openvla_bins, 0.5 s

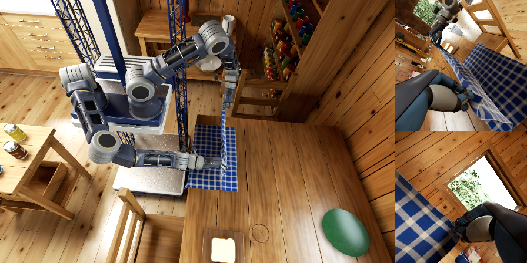R 128 169 971, 69 48 55, 72 -35 -60, 0, tips 15 38 104, 19 44 106, 3 39 105, -11 38 102. L 160 -146 1195, -3 59 81, 10 -80 59, 0, tips 21 -38 103, 18 -46 107, 5 -27 98, -10 -39 103. Camera 1116, 2 -59 -81

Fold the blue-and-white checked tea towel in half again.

117 134 136 126 130 129 0 128 128 128 128 128 128 128 128 128 128 128 128 118 133 137 129 128 130 0 128 128 128 128 128 128 128 128 128 128 128 128
